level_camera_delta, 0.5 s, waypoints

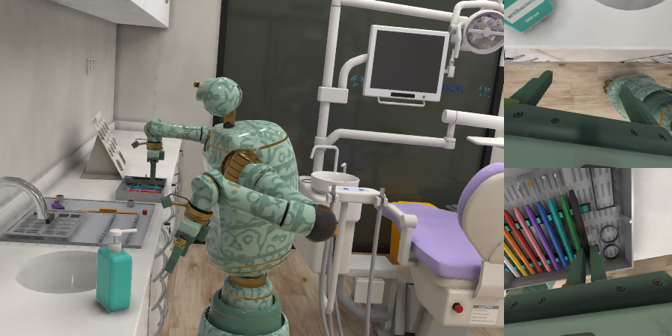R -383 541 2347, 1 100 0, -9 0 100, 9. L -148 519 1343, -34 94 4, 13 0 99, 110. Base. Camera 600, 2 19 98, 100 -9 0

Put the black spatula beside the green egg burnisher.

R500521501500500501491 L500500500 B500500500
